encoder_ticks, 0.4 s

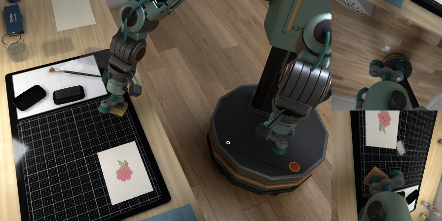R joints 134 -2 -39 106 -27 -7 103, 570 -467 89, 39 -18 -90, 82 -38 43, 0. L joints 135 -14 44 71 44 -58 144, 562 -48 187, 0 -2 -100, -62 -79 1, 40. Torso joints 515. Camera 992 -118 784, -55 -24 -80, -40 91 0
3571,2030,1606,3249,1745,1973,3221,0,3578,1894,2552,2859,2546,1392,3685,40,515

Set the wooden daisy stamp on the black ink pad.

3570,2033,1600,3258,1746,2005,3200,0,3578,1894,2552,2859,2546,1392,3685,40,515
